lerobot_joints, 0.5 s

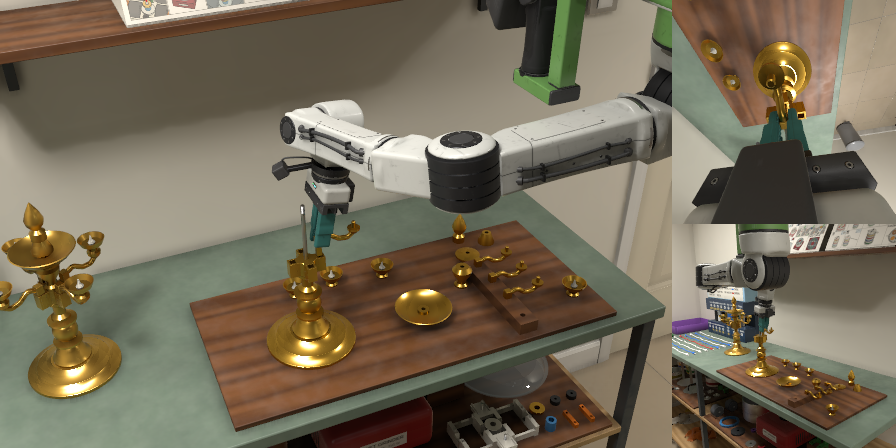R joints -95 87 97 80 -78 -80 104, 653 474 247, 0 18 -98, -100 0 0, 13. Torso joints 594. Base. Camera -475 847 1035, 79 -28 -54, -36 -93 -4
{"j1.pos": -95.3, "j2.pos": 86.9, "j3.pos": 96.7, "j4.pos": 79.7, "j5.pos": -77.8, "j6.pos": -80.2, "j7.pos": 104.1, "grip.pos": 14, "t1.pos": 594.4, "forward.pos": 0.0, "left.pos": 0.0, "turn_left.pos": 0.0}

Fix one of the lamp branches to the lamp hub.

{"j1.pos": -95.3, "j2.pos": 86.2, "j3.pos": 97.0, "j4.pos": 79.4, "j5.pos": -77.1, "j6.pos": -79.7, "j7.pos": 104.1, "grip.pos": 0, "t1.pos": 594.4, "forward.pos": 0.0, "left.pos": 0.0, "turn_left.pos": 0.0}
